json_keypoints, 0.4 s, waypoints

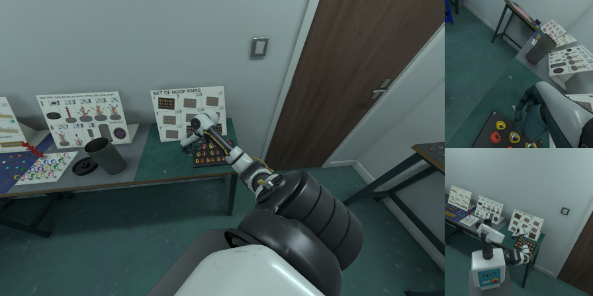R 499 -332 78, 0 0 -100, 67 74 0, 0, tips 18 38 106, 19 51 107, 7 44 65, -10 42 58, -21 41 53. Base. Head -48 47. Camera 48 -64 664, 45 -51 -74, -75 -66 0
{"arm": {"points": [499.5, -331.8, 198.2, 492.3, -339.1, 78.2, 505.7, -324.2, 78.2], "thumb": [17.8, 38.1, 106.3], "index": [19.2, 51.4, 107.4], "middle": [6.7, 44.4, 65.1], "ring": [-9.8, 42.2, 57.8], "little": [-21.3, 41.2, 52.6]}, "base": [0.0, 0.0, 0.000], "head": [-0.845, 0.819]}

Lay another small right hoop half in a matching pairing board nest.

{"arm": {"points": [478.5, -356.3, 179.1, 471.9, -364.1, 59.2, 483.8, -348.0, 59.1], "thumb": [17.7, 40.8, 104.4], "index": [20.1, 48.0, 105.8], "middle": [6.7, 44.5, 65.0], "ring": [-9.8, 42.4, 57.5], "little": [-21.0, 41.2, 52.6]}, "base": [-0.1, -0.1, 0.000]}
